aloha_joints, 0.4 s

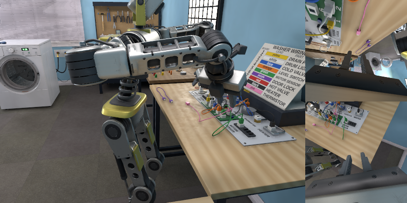R joints 127 85 -118 108 120 -71 -45, 415 -320 275, 25 52 -81, 90 -44 0, 28. L joints 101 30 -121 108 110 -104 16, 301 221 151, -46 53 -71, -82 -57 11, 28. Torso joints 455. Base. Camera 351 -935 515, -24 89 -39, 97 26 0
[1.762, 0.518, -2.108, 1.892, 1.928, -1.809, 0.273, 0.25, 2.210, 1.488, -2.060, 1.877, 2.090, -1.239, -0.783, 0.25, 0.455, 0.000, 0.000, 0.000]

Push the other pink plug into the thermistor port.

[1.575, 0.467, -2.221, 1.887, 1.741, -1.708, 0.425, 0.25, 2.161, 1.490, -2.003, 1.878, 2.086, -1.246, -0.777, 0.25, 0.454, 0.000, 0.000, 0.000]
